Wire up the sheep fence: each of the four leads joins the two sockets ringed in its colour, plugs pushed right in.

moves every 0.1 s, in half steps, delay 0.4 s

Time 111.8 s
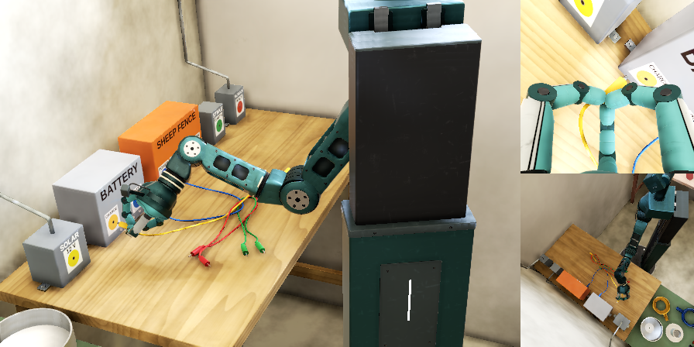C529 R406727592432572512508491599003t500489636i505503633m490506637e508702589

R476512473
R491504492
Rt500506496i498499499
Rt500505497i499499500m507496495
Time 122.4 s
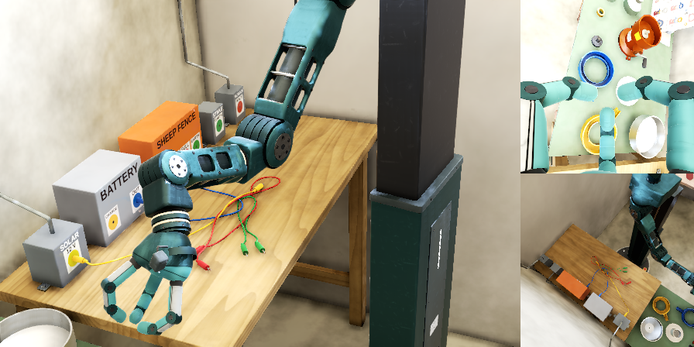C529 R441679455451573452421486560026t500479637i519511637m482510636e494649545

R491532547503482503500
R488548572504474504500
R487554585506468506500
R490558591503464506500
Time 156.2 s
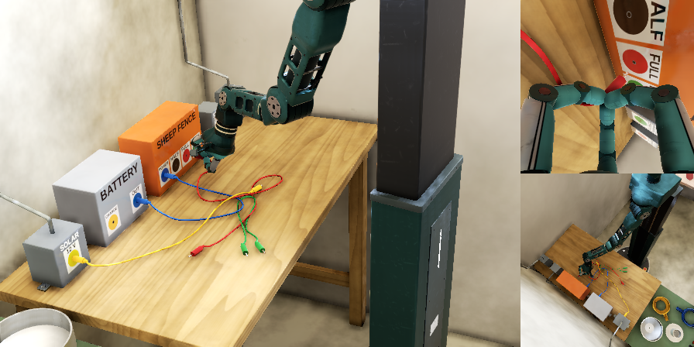C529 R447733695454570555495436577001t500489637i505503634m490506637e508664624

R489502506
R489504503501500501500
R489502503
R490502504501498504500
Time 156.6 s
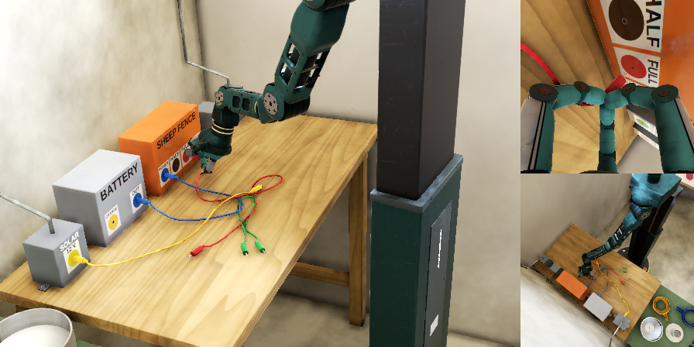C529 R444733695455571554498438579001t500489637i505503634m490506637e506662626

R492500506501498504500
R493500504501498504500
R489500506503498506500
R487500507
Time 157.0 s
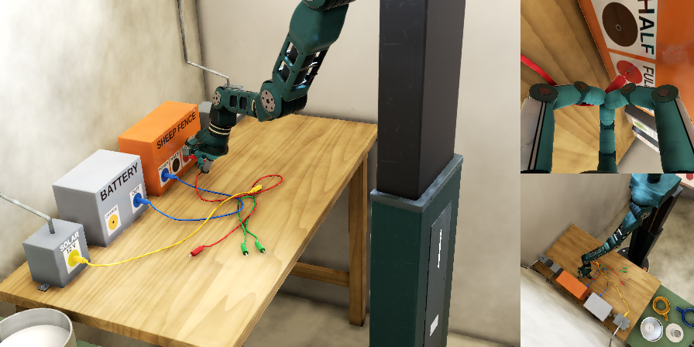C529 R441733696453570554498438578001t500489637i505503634m490506637e505661628

R485500507
R482500510501498501500
R483502509
R482498510
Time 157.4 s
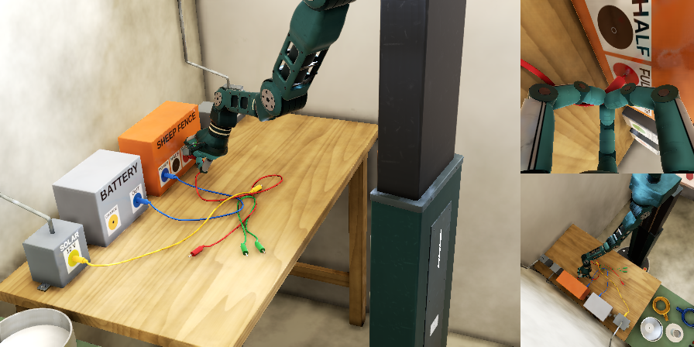C529 R441733696451568555499437578001t500489637i505503633m490506638e505661628

R478498512
R476498513
hold
hold
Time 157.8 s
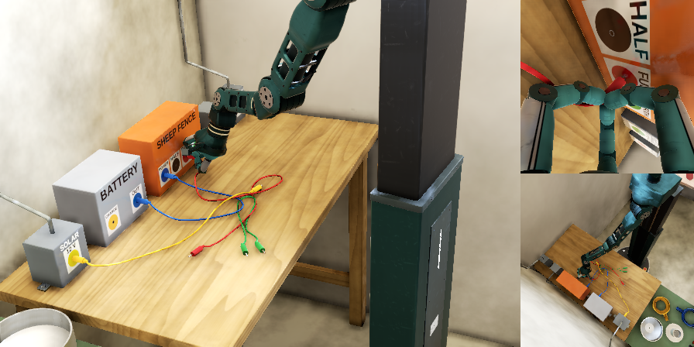C529 R440734697451568554499437578002t500489637i504503633m490506637e503660630

R480496512t500510494i494496496m513492491
R483496509t500515489i487493489m520489483
R487498507t500518486i483490484m524486477
R492498506
R487498507
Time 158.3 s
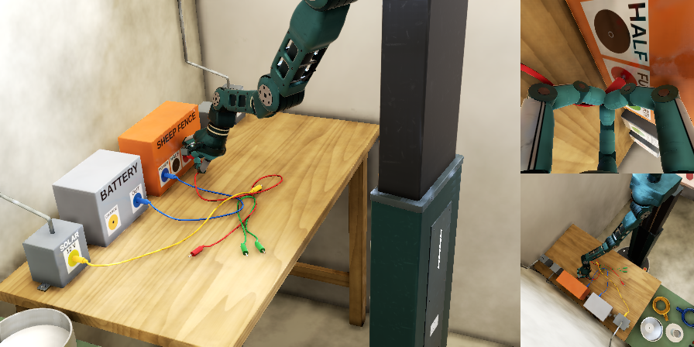C529 R439734697451568554499437578002t500489636i504502633m490506637e503659630

R483500509t500518485
R479498510
R475498512
R472498515
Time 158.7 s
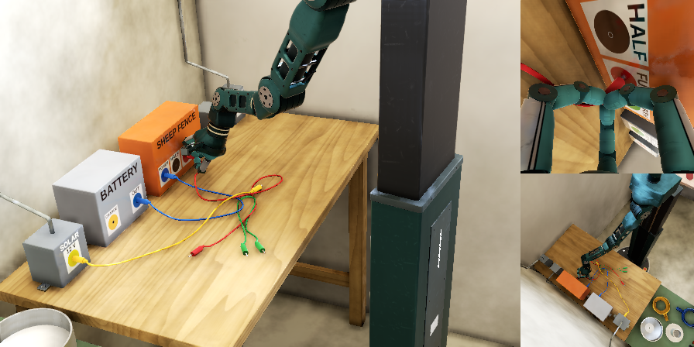C529 R439733697451568554499437578001t500489637i503502633m490506637e503660630

R496506501500500500500
hold
hold
Rt500519485m524486476
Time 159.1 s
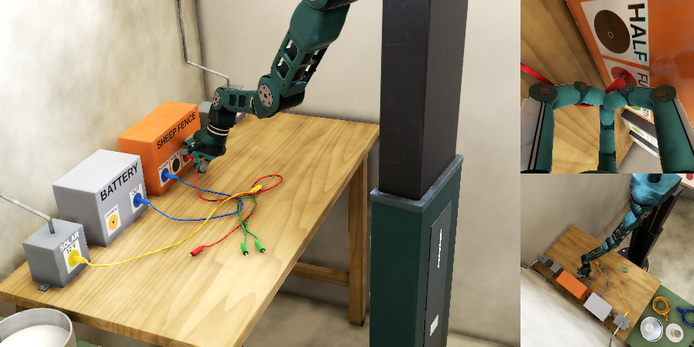C529 R439734697451568554499437578001t500489637i503502633m490506637e502659631

hold
hold
hold
R496504501
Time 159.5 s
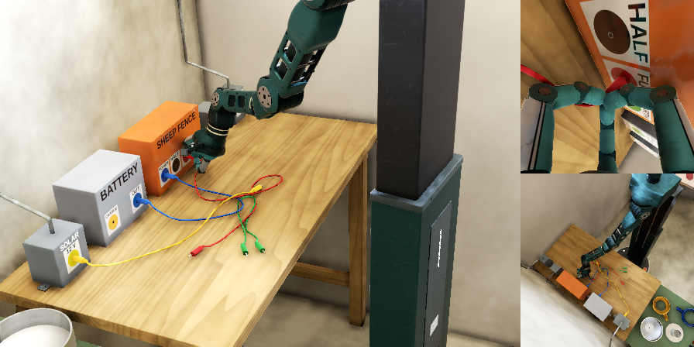C529 R439734697451568554499437578000t500489637i503502633m490506638e503659630

R493504502
R489504503
R484504504
R482504507
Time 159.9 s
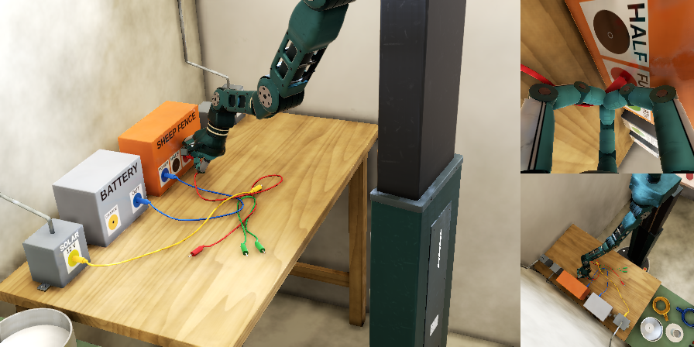C529 R439734697451568554499437578000t500490637i503502633m490506638e503659630

R477504509
R475504512
R472502512
hold
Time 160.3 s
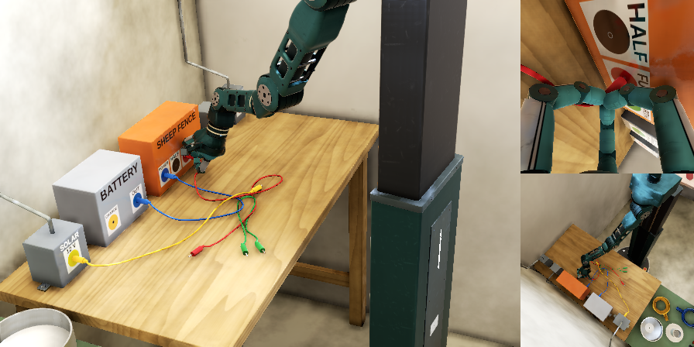C529 R439734697451569554499438578000t500490637i503502633m490506638e502659631

R473504510
hold
hold
R489508503500500500500t500517487i486492487m522487479
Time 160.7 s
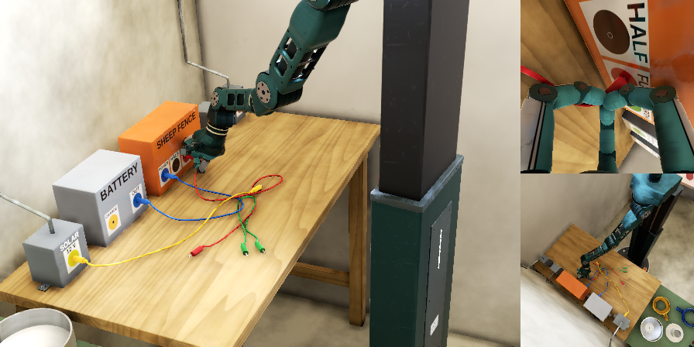C529 R439734697452569554499438578001t500489636i503502632m490506637e501657632

R501510499499500499500t500510493i493496495m514492489
R504510496497500497500t500499498i506503502m501500497
Rt500495500i510506504m496502499
Rt500494500m495503499
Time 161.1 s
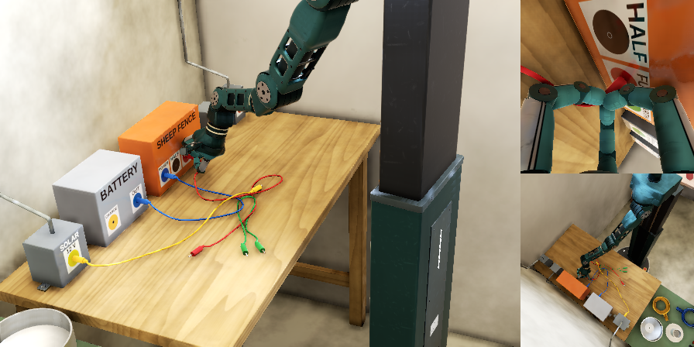C529 R439734697452569554499438578001t500489637i503502632m490506637e501657632

R506510497t500494501i509505505
R503508500t500496500i508505504m497502500
R501506501t500495500i509505504
R504498499t500490500i513508503m495503500
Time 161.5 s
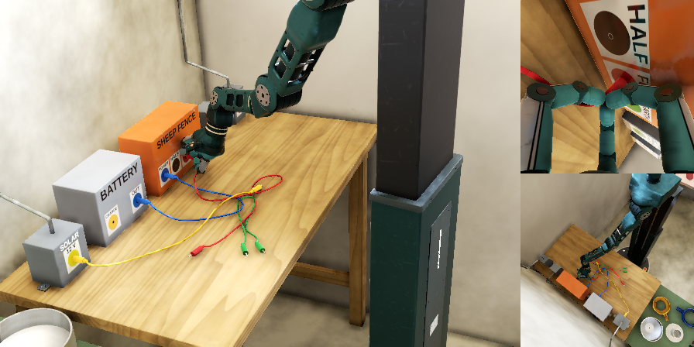C529 R439734697452570553498439579009t500486636i509505633m488507636e502659631

R515488493t500490500i509505501
R539466480494506500500t500492500i502501499
R558450470492514500500
R555460467486522500500t500500501
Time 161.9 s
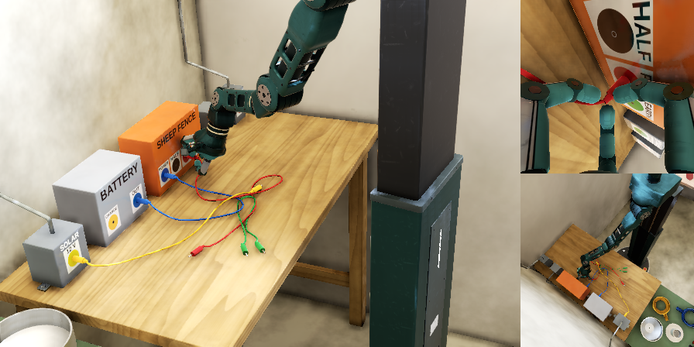C529 R440734697452570553498439579020t500482636i516510637m485509636e502659631

R541482470483530500500t500504501i498499500
R531498474479534499500t500505500
R528504477479534499500
R528506477477534500500
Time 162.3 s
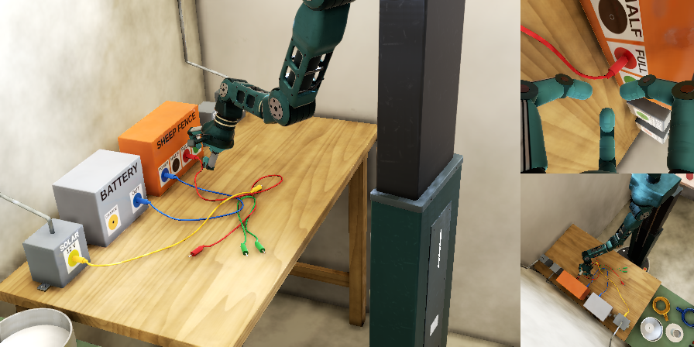C529 R450726691457574553505444583033t500472636i521512636m481511636e511666621

R531506477477532500500
R531508477479532499500
R528510480479534499500
R525510480479534499500
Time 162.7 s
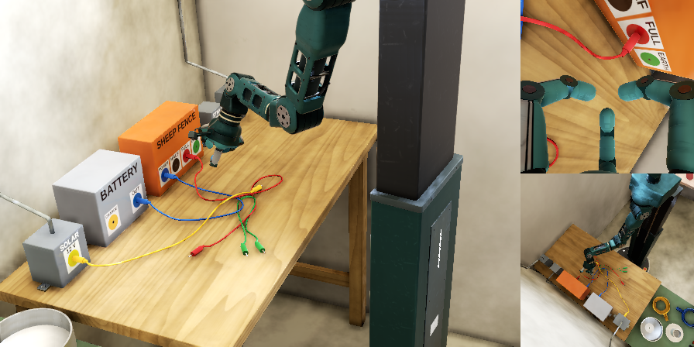C529 R456726686470582549526457586029t500477636i520511637m480511636e514668617

R527512481479534499500
R528510480480534500500
R528508480480534500500
R527508478479532499500
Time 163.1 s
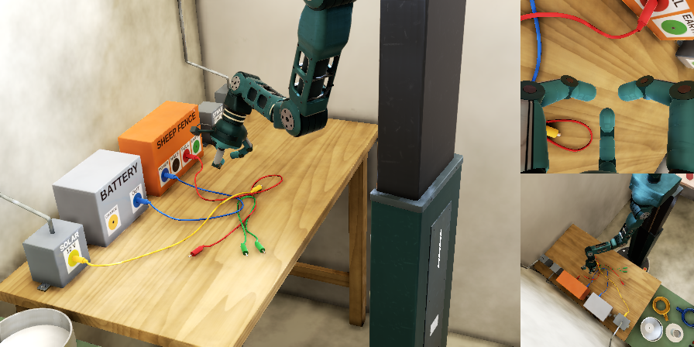C529 R462727682481588543544469584029t500477636i520511637m480511636e516668616

R528508477479532499500
R529508478479534499500
R531506480479534499500
R529506478479534499500
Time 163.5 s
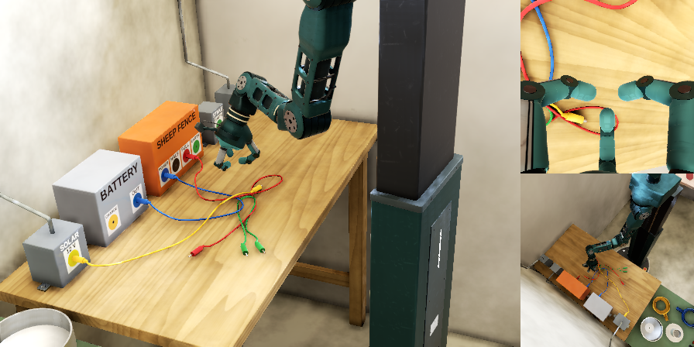C529 R468729677490594533564481574029t500477636i520511637m480511636e518669614

R529508478479532499500
R529508478479532499500
R528508480479532499500
R522508483483528500500
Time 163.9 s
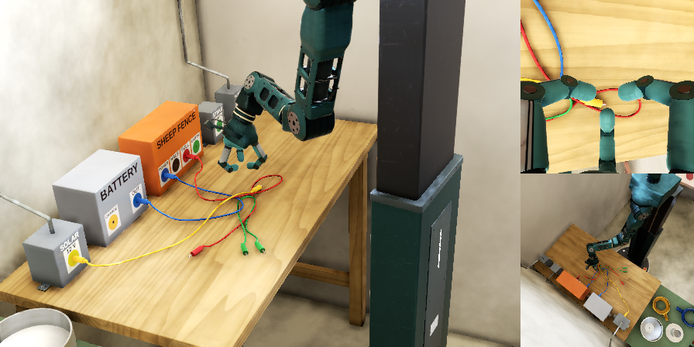C529 R475730672497598519580491559029t500477636i520511637m480511636e520670613

R518506487487522499500
R510504493493512499500
hold
hold
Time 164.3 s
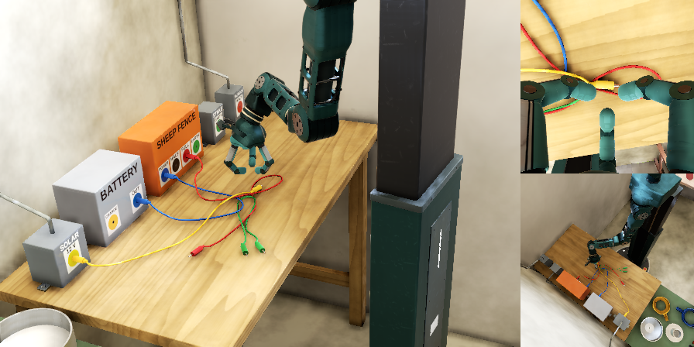C529 R481731667501600503592498539029t500477636i520511637m480511636e522670611

R500502500500500500500
R500506500
R500526503501502501500
R497548506503502503500
R497556503
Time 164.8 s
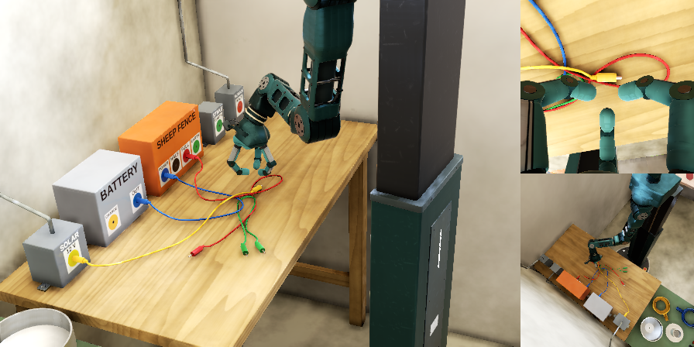C529 R483732666501600499595499532029t500477636i520511637m480511636e523671611

R499552501
R500540500
R500528500
R500516500
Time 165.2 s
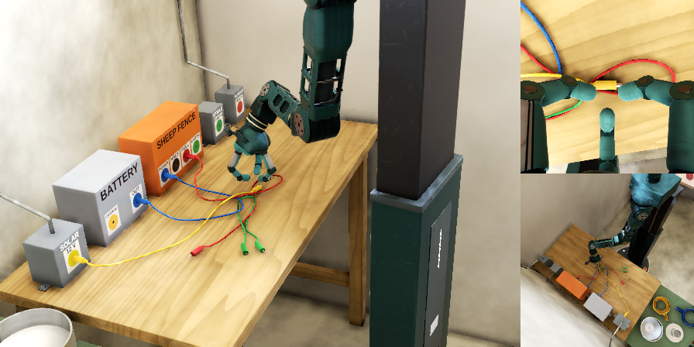C529 R482738666500600500595500531029t500477636i520511637m480511636e523670611

hold
hold
Rt500502500i497499500m502499500
Rt500504500i496497500m504498500
